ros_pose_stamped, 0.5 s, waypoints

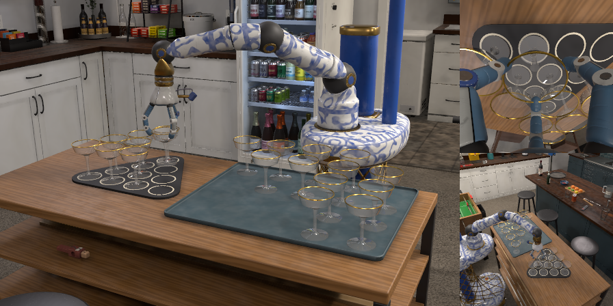R 480 -437 138, 6 -1 -100, 100 0 6, 76, tips 0 -45 146, 40 23 146, -41 23 147. Base. Camera 1927 588 633, -84 -46 -31, -47 88 -2
pose: {position: {x: 0.4795, y: -0.4374, z: 0.1379}, orientation: {x: 0.707, y: 0.707, z: 0.018, w: 0.023}}
gripper: {position: 0.0755}
thumb: {thumb_x: 0.0000, thumb_y: -0.0451, thumb_z: 0.1463}
index: {index_x: 0.0399, index_y: 0.0226, index_z: 0.1465}
middle: {middle_x: -0.0405, middle_y: 0.0226, middle_z: 0.1466}
base: {forward: 0.0000, left: 0.0000, turn_left: 0.000}

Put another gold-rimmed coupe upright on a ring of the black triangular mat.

pose: {position: {x: 0.4820, y: -0.4391, z: 0.1257}, orientation: {x: 0.707, y: 0.707, z: 0.018, w: 0.024}}
gripper: {position: 0.0605}
thumb: {thumb_x: 0.0000, thumb_y: -0.0354, thumb_z: 0.1447}
index: {index_x: 0.0273, index_y: 0.0157, index_z: 0.1444}
middle: {middle_x: -0.0266, middle_y: 0.0150, middle_z: 0.1439}
base: {forward: 0.0000, left: 0.0001, turn_left: 0.000}
